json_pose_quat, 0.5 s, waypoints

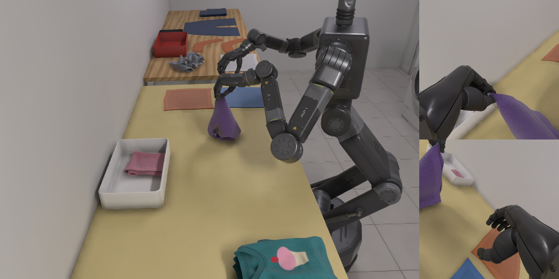R 483 -94 194, 21 23 -95, 68 67 31, 55, tips 15 12 124, 21 81 125, 4 82 125, -13 82 122, -28 85 109. L 433 211 225, 48 4 -88, -87 -8 -48, 0, tips 16 -40 125, 21 -54 127, 3 -45 124, -13 -47 122, -27 -49 109. Base. Camera 32 1433 823, 29 -80 -53, -94 -33 -3
{"right": {"position": [0.483, -0.094, 0.194], "rotation": [0.056, 0.379, 0.912, 0.147], "gripper": 0.055, "thumb": [0.015, 0.012, 0.124], "index": [0.021, 0.081, 0.125], "middle": [0.004, 0.082, 0.125], "ring": [-0.013, 0.082, 0.122], "little": [-0.028, 0.085, 0.109]}, "left": {"position": [0.433, 0.211, 0.225], "rotation": [0.182, -0.717, 0.652, -0.167], "gripper": 0.000, "thumb": [0.016, -0.040, 0.125], "index": [0.021, -0.054, 0.127], "middle": [0.003, -0.045, 0.124], "ring": [-0.013, -0.047, 0.122], "little": [-0.027, -0.049, 0.109]}, "base": [0.000, 0.000, 0.000]}

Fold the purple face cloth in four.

{"right": {"position": [0.466, -0.058, 0.197], "rotation": [0.061, 0.255, 0.933, 0.246], "thumb": [0.015, 0.011, 0.124], "index": [0.021, 0.082, 0.125]}, "left": {"position": [0.470, 0.205, 0.305], "rotation": [0.258, -0.679, 0.641, -0.248], "thumb": [0.021, -0.080, 0.102], "index": [0.019, -0.028, 0.114], "middle": [0.005, -0.037, 0.119], "ring": [-0.013, -0.048, 0.122], "little": [-0.028, -0.050, 0.109]}}
